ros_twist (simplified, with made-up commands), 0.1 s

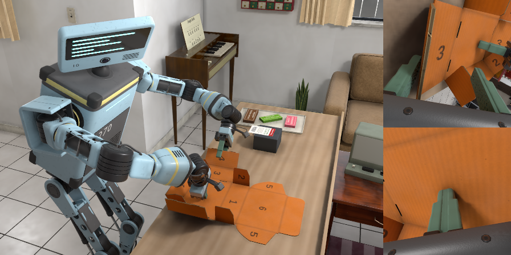R 523 -41 16, -2 42 -91, 4 -91 -42, 0. L 516 175 56, 3 -77 -63, 2 -63 77, 70. Base. Camera 942 -1133 935, -35 81 -47, 92 38 -2

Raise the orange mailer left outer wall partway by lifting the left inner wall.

right_twist: {linear: {x: 0.000, y: 0.000, z: 0.000}, angular: {x: 0.00, y: 0.00, z: 0.00}}
right_gripper: {position: 0.000}
left_twist: {linear: {x: 0.006, y: -0.100, z: 0.127}, angular: {x: 0.41, y: 0.00, z: 0.00}}
left_gripper: {position: 0.065}
cmd_vel: {linear: {x: 0.000, y: 0.000}, angular: {z: 0.00}}
